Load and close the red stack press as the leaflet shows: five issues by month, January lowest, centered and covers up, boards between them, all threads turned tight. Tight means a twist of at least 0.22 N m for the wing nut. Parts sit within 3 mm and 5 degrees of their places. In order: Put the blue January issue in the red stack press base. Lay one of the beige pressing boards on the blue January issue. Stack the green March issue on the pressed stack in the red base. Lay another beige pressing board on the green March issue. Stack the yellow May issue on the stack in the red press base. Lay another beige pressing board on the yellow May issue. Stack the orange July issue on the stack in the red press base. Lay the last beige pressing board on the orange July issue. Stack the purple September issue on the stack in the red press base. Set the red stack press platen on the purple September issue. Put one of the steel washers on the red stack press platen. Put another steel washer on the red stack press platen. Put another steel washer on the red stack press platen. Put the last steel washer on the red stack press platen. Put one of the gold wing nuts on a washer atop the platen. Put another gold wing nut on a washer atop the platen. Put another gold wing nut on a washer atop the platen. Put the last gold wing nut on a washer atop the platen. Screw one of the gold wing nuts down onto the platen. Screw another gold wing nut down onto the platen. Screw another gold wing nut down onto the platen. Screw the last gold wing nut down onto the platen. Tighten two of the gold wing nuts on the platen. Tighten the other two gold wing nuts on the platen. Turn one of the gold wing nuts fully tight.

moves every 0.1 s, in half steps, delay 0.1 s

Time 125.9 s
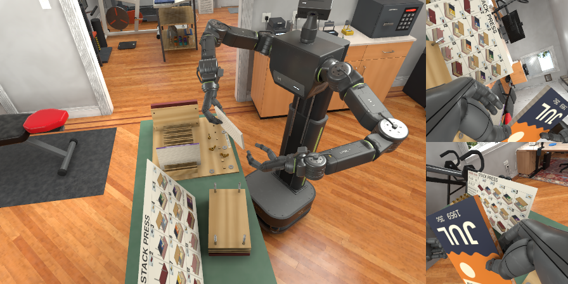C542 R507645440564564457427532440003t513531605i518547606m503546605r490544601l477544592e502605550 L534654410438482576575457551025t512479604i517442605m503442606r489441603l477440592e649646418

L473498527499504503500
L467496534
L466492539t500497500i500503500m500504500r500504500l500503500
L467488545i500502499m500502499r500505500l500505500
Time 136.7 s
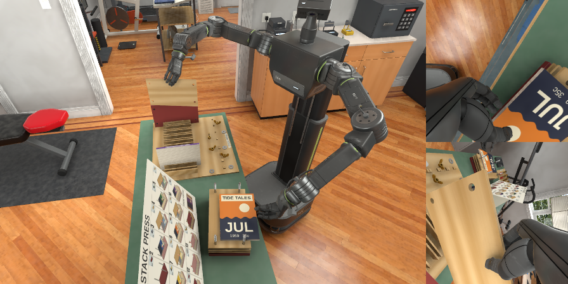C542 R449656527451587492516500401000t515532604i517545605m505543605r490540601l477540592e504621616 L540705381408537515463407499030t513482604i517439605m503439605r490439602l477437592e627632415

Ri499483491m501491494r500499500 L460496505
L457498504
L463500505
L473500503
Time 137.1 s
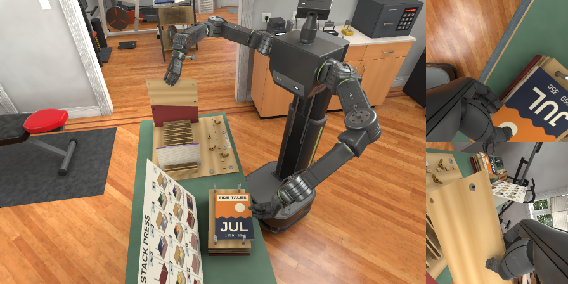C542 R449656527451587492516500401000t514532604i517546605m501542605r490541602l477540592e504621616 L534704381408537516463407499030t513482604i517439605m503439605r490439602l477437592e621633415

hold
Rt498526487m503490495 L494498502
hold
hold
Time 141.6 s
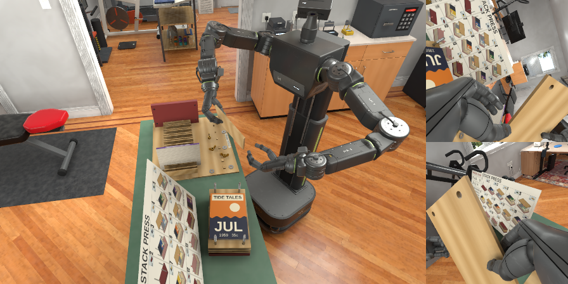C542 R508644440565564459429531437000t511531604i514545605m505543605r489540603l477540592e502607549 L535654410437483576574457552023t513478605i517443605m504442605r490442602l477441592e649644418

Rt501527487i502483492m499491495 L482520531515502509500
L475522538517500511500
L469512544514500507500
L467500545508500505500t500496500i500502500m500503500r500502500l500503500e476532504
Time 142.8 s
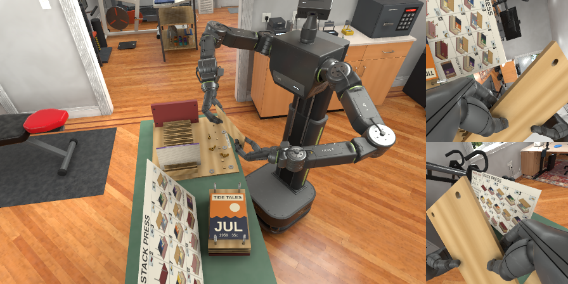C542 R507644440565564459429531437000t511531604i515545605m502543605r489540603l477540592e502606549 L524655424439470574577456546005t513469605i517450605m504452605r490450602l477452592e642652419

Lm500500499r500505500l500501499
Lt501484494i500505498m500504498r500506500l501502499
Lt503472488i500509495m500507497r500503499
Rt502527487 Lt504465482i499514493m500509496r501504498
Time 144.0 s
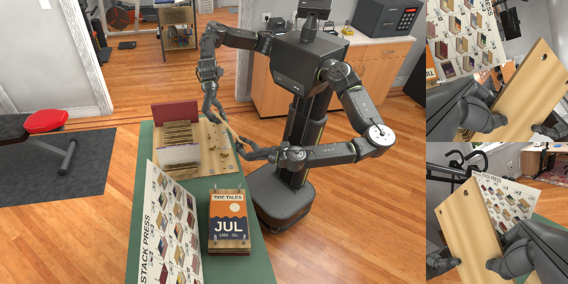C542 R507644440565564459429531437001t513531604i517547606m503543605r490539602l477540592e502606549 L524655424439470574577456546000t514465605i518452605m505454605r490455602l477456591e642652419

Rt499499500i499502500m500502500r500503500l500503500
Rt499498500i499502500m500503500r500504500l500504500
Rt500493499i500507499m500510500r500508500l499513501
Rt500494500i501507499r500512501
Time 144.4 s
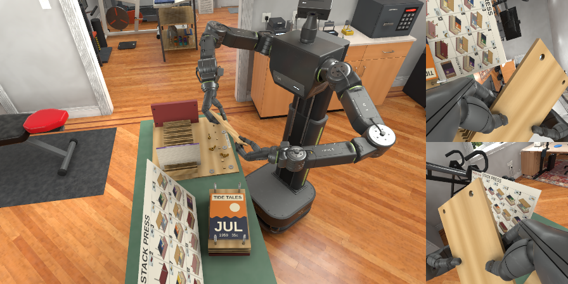C542 R507644440565564459429531436006t512529605i515551606m502546605r489542602l478543592e502607549 L524655424439470574577456546000t514465605i518452605m505454605r490456602l477456591e642652419

Rt500496500i501506499r500510500l500508500
Ri502501500m501502501r500508500l500505499
hold
Ri501498500m501500500r500502500
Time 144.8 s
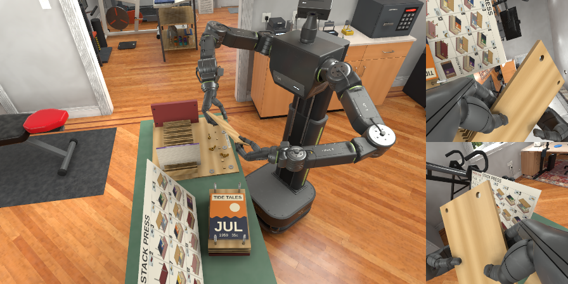C542 R507644440565564459429531436020t512524604i516557605m503555605r489553602l477554592e502607549 L524655424439470574577456546000t515465605i518452605m505454605r490457602l477456591e642652419

R501498504 Lt500470484
R501496504
R495492508 L502498503
R487484513i500499500 L503500501
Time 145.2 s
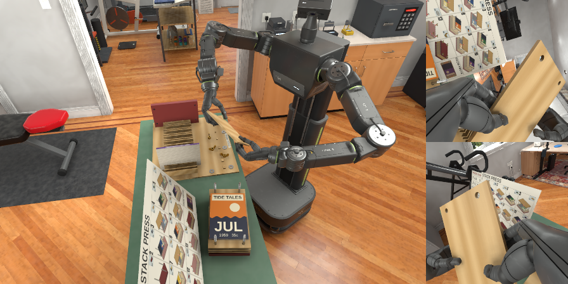C542 R507644440565564459429531436019t512524604i517556605m504554605r489555602l477556592e502607549 L524655424439470574577456546000t514465605i518452605m505454605r490457602l477456591e642652419

R474478519499498503500 L506504494502498499500
R461474525501494509500i500498500 L511510483505496497500
R453486526501486521500 L514518470511492491500
R445504526504474536500 L511530455518484484500
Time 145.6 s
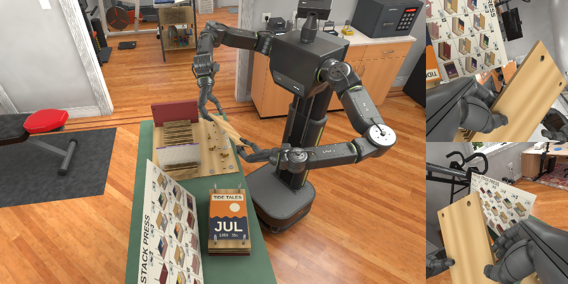C542 R502641443564566461430529435019t512524604i517556605m504554605r489555602l477556592e501607551 L525656422438470572576454546000t514465605i518452605m505454605r490457602l477456591e642652419

R440526522505462552500 L508540442524476475500
R438542522507454562500 L503548436530470469500
R435552521507452569500e500518486 L501550432533468466500
R436556523508450571500 L500552433535468465500
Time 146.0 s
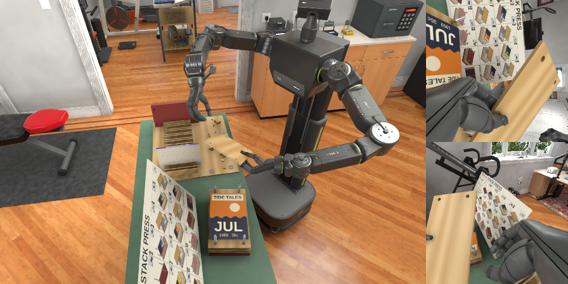C542 R491646447548585476440511421018t512524604i517554605m504554605r489555602l477556591e500610551 L525664411424471558561437548000t514466605i518452605m505454604r490458602l477456591e644650418

R436558523508448574500 L501552432535468465500
R439560523508448574500 L504556433533468466500
R439560523508448574500 L504558433531470468500
R439560523507450572500 L505560435530470469500
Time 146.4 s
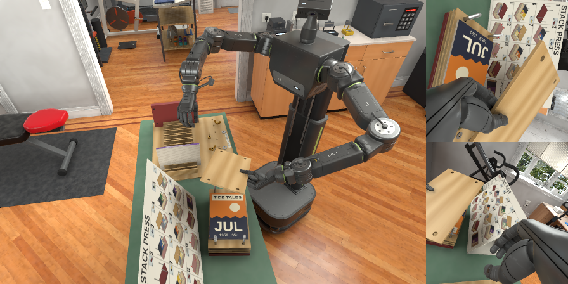C542 R479657450512599490466495406018t512524604i517554605m504554605r489555602l477556591e500613550 L525674398410478537538417542000t514466605i518452605m505454604r490458602l477456591e642644417

R437562524508450571500 L503558436528472470500
R438562526508450571500e492524513 L504556437528472470500t499470484i499518491m499508496
R444562524508452567500 L504548447524476475500
R452560522507460558500 L503536460518480481500
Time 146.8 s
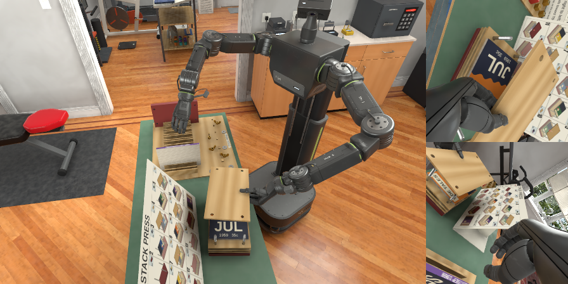C542 R467668454472596493499492400018t512524604i517554605m504554605r489555602l477556591e498617552 L525685386402490519516406531000t514465605i516452605m503454604r490458601l477456591e635638415

R466560517506470542500 L504520476511488488500
R482558512502482525500 L501508490i503520491
R493554507500492512500
R499552506
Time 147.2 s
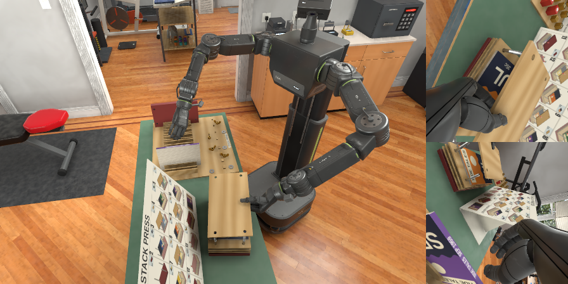C542 R460678456452587489517497401018t512524604i517554605m504554605r489555602l477556591e497622554 L525689381401496512507403525000t513465605i514451605m502455604r490459601l477456591e631636415

R501544504
R502532503 Lt499471485
R502520503
R502510503
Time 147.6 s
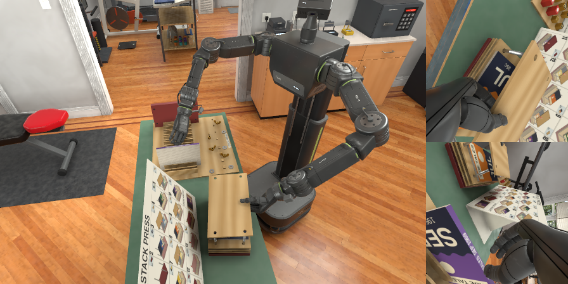C542 R460685456452587489517497402018t512524604i517554605m504554605r489555602l477556591e496626553 L525689381401496512507403525000t513465605i515451605m502455604r490459601l477456591e630635415

Re503500493
hold
hold
Lt498471484
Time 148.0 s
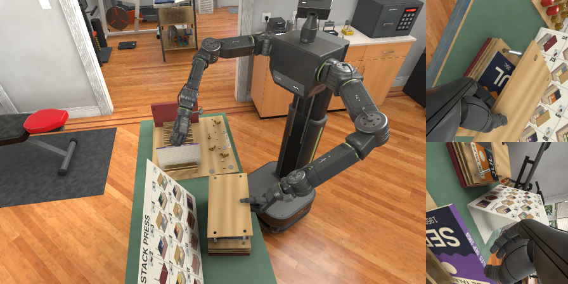C542 R460686456452587489517497402018t512524604i517554605m504554605r489555602l477556591e497627552 L525689381401496512507403525000t513465605i515451605m502455604r490458601l477456591e630635415

L502498503
L501506504498498504500
L501514504494498506500
L501520504493498507500
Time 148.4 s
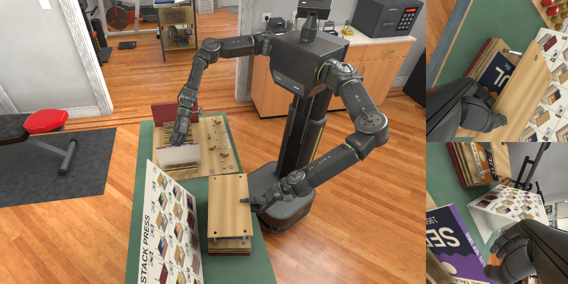C542 R460686456452587489517497402018t512524604i517554605m504554605r489555602l477556591e497626552 L525690381401495512508404526000t513465605i515451605m502455604r490458601l477456591e630636415

L501520502491498508500
Lt498471484i501521490m502508497r500501500
hold
L502498503499500503500
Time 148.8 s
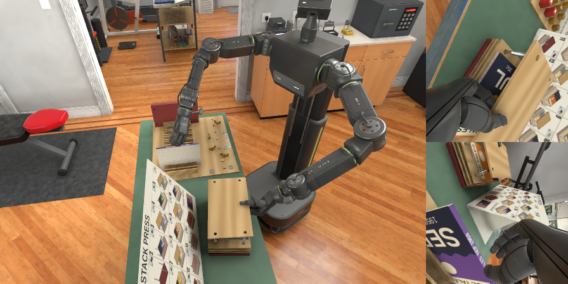C542 R460686456452587489517497402018t512524604i517554605m504554605r489555602l477556591e497626552 L525693381401492511511405530000t513465605i517451605m503454605r490458602l477456591e631641415

L502498503i499518492r500503499
hold
hold
Lt498471484i501520490
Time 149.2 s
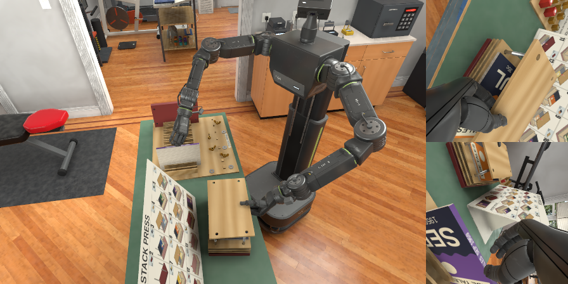C542 R460686456452587489517497402018t512524604i517554605m504554605r489555602l477556591e497626552 L525693381401491511512405529000t512465605i514452605m504454605r489458602l477456591e632642415

L501496504500502500500
L501496502503504498500
L501496502508506497500i498517492
L501496502509508496500
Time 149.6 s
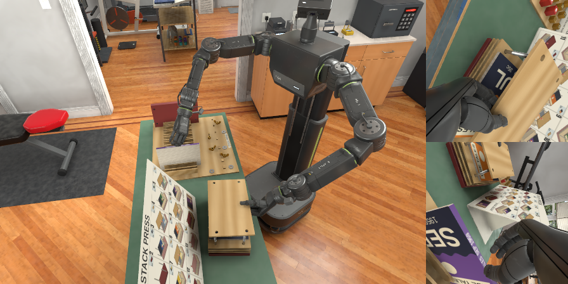C542 R460686456452587489517497402018t512524604i517554605m504554605r489555602l477556591e497626552 L525693381401491512512405528000t513466605i519453605m504455605r489457602l477456591e631642415

L499496503508506497500i496515494r501503498
Lt498468483i493512495m499507496
hold
Lt501469484i497516493
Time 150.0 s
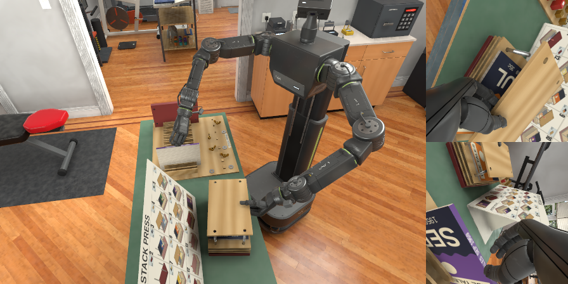C542 R460686456452587489517497402018t512524604i517554605m504554605r489555602l477556591e497626552 L525693381401492515511403523001t511467605i519452605m503454605r490457602l477456591e630642415

Li498518492
hold
Li501519491r500503499
L501498502506500501500i498517492e487500499
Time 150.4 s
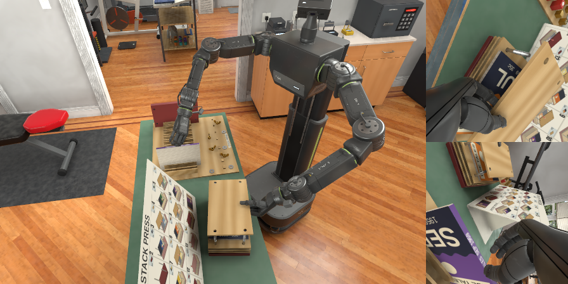C542 R460686456452587489517497402018t512524604i517554605m504554605r489555602l477556591e497626552 L525693381401492515511403523000t511467605i520453605m502454605r490456602l477456591e630642415

L501498502508500502500
L500498500511500502500
L501498502511500502500t503470484i503519491
hold
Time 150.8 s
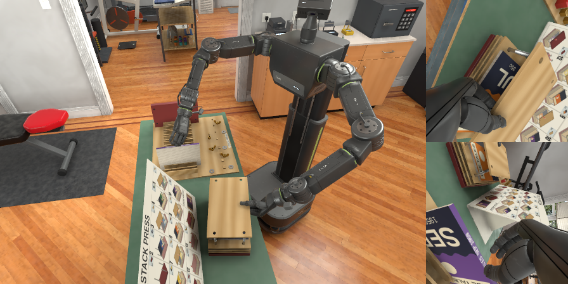C542 R460686456452587489517497402018t512524604i517554605m504554605r489555602l477556591e497626552 L525693381401491515512402519000t510466605i513452605m502455605r489457602l477456591e629641415

hold
L499496503i500518492m502508496
hold
hold
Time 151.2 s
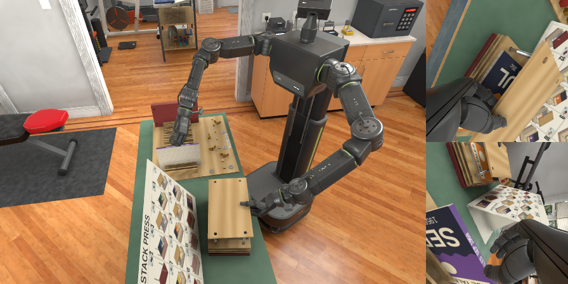C542 R460686456452587489517497402018t512524604i517554605m504554605r489555602l477556591e497626552 L525693380402490514512402516000t511466605i518453605m503454605r489457602l477456591e629642415

hold
Li498516492r501504498
hold
L501498504503502501500
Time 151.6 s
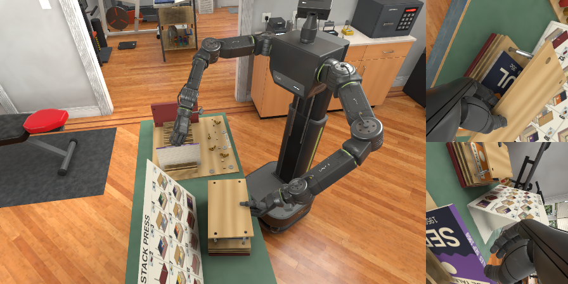C542 R460686456452587489517497402018t512524604i517554605m504554605r489555602l477556591e497626552 L525693380402490514512402516000t512467605i521454605m504454605r489456602l477456591e629642415

L502498506507502500500t502469484i494513494
L502498506509502499500
L502498506509502499500
Lt504469484i499517492
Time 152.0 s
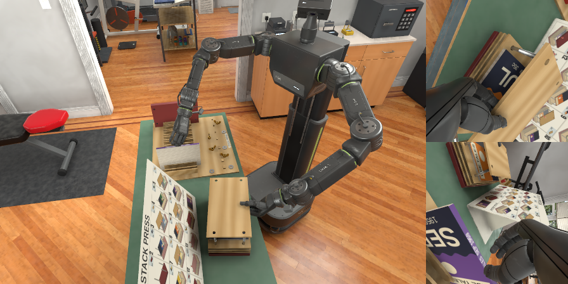C542 R460686456452587489517497402018t512524604i517554605m504554605r489555602l477556591e497626552 L525694381402490515512401512000t511467605i517453605m503455605r489457602l477456591e628642415

hold
hold
hold
L501498504497498499500
L499500503497496499500
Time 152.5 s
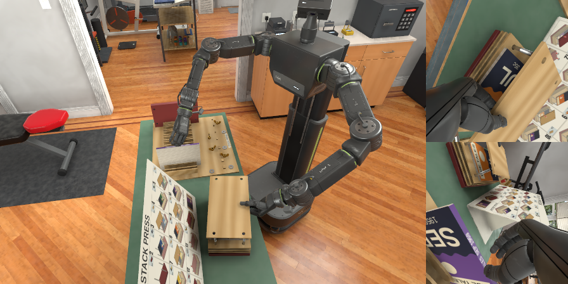C542 R460686456452587489517497402018t512524604i517554605m504554605r489555602l477556591e497626552 L525694381402490515512401510000t512466605i514453605m503455605r489457602l477456591e628642415

L501500502494496499500
L501498502494496499500i503518492
L502498503494496499500
L501502504494496499500
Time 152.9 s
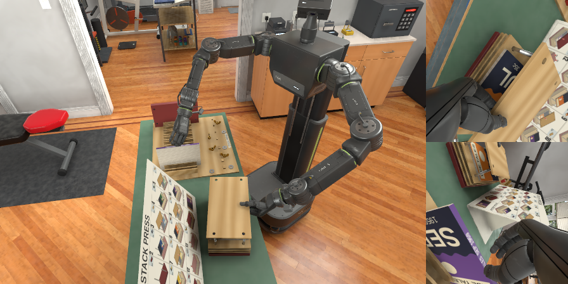C542 R460686456452587489517497402018t512524604i517554605m504554605r489555602l477556591e497626552 L525694381401491514511401513000t512466605i514453605m503455605r489457602l477456591e628642415

L501508504
L501514504
L499516503
L499516503
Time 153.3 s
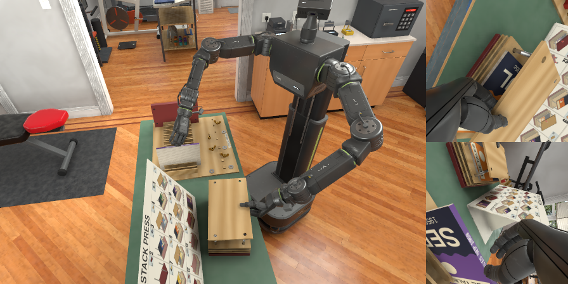C542 R460686456452587489517497402018t512524604i517554605m504554605r489555602l477556591e497626552 L525696381401492512510402516000t513466605i516453605m504455605r489457602l477456591e629642415

L502512503
L502506503
hold
hold
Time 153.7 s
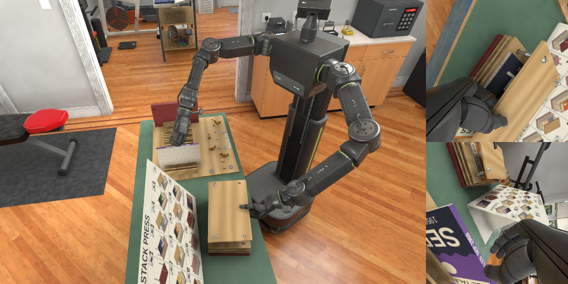C542 R460686456452587489517497402018t512524604i517554605m504554605r489555602l477556591e497626552 L525698381401492512510402516000t513466605i516453605m504455605r489457602l477456591e628644416

hold
Lt501470484i500517492
hold
hold
L500496500i496515493r500502499
